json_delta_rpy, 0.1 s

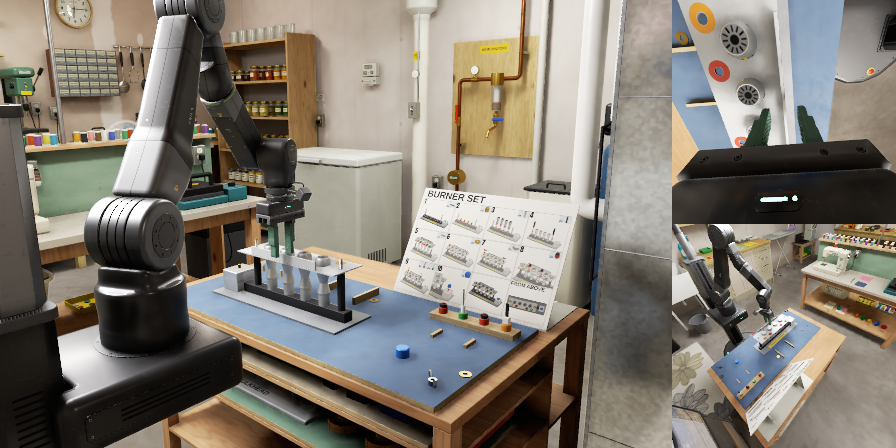R 476 118 170, 0 0 -100, -100 -2 0, 35. Base. Camera -365 -853 524, 71 67 -22, 68 -73 -2

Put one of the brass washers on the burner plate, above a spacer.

{"arm": {"position": {"x": 9.3, "y": -5.4, "z": 6.9}, "rotation": {"roll": 0.0, "pitch": 0.0, "yaw": 0.5}}}
